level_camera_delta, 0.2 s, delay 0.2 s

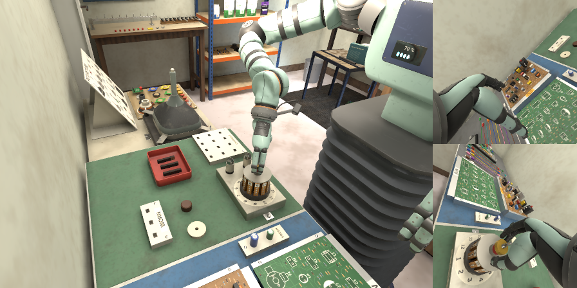R 121 436 510, 0 100 1, -32 1 -95, 40, tips 11 11 104, 20 64 105, 6 63 105. L 263 245 188, 0 100 0, 90 0 43, 81, tips 13 10 103, 18 -89 104, 3 -90 105. Base. Camera 562, 1 59 81, 100 -2 0

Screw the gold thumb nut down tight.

R498499500500425500495t501503501i500499500m500500500 L500500499 B500500500
